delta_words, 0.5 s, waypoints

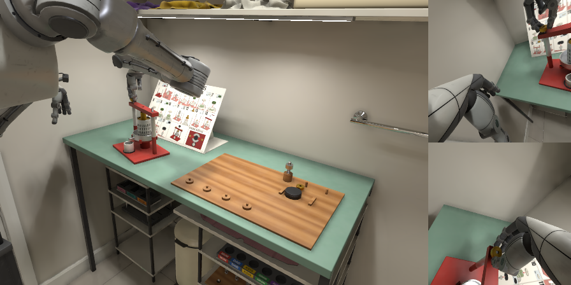R -340 303 1207, 0 100 -1, -38 1 92, 17, tips 16 34 134, 25 68 135, 7 66 134, -11 44 63. L -570 338 1029, 0 100 0, 17 0 -99, 104, tips 9 10 133, 25 -112 135, 6 -113 135, -11 -113 131. Base. Camera 1370, 1 38 92, 100 -3 0

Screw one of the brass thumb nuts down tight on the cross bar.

R left 3 tipaway 1 cw 34 close 13t499503499i499497499m500499500r499501498 L left 1 B500500500
